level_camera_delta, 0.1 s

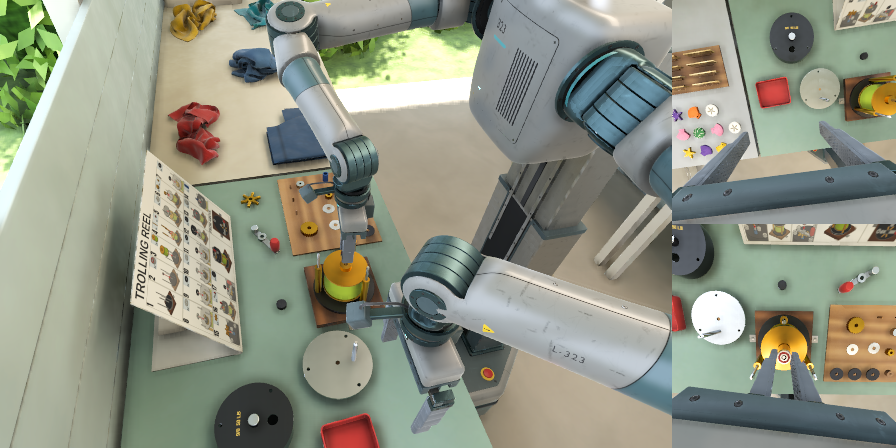R 47 717 564, 0 100 0, -10 0 100, 25. L 122 608 242, 0 100 0, -23 0 97, 128. Base. Camera 874, 2 74 67, 100 -3 0

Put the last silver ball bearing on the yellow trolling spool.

R500507499500500500475 L500500500 B500500500
